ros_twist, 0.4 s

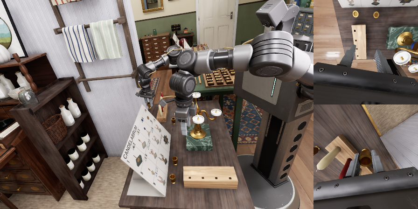R 601 -524 118, 0 0 -100, 66 -75 0, 28. L 582 68 310, -1 -1 -100, -66 -75 1, 49. Base. Camera 820 581 780, -21 -83 -51, -93 33 -15

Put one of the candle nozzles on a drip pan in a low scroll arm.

right_twist: {linear: {x: -0.028, y: 0.233, z: 0.145}, angular: {x: 0.01, y: 0.02, z: 1.50}}
right_gripper: {position: 0.017}
left_twist: {linear: {x: 0.000, y: 0.000, z: 0.000}, angular: {x: 0.00, y: 0.00, z: 0.00}}
left_gripper: {position: 0.049}
cmd_vel: {linear: {x: 0.000, y: 0.000}, angular: {z: 0.000}}
